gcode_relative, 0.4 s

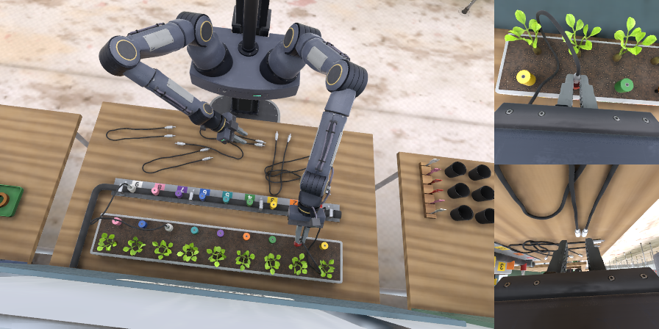R 367 23 861, 1 71 -71, -100 0 -1, 27. L 755 252 944, 64 0 -77, -1 -100 -1, 9. Base. Camera 891 38 1957, -35 1 -94, -10 99 5

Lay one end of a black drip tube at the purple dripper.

T1 G91 G1 X-0.3 Y-0.3 Z0.2
T2 G91 G1 X-2.8 Y-0.2 Z-13.1 A-0.1 B0.9 C0.2 S0.0
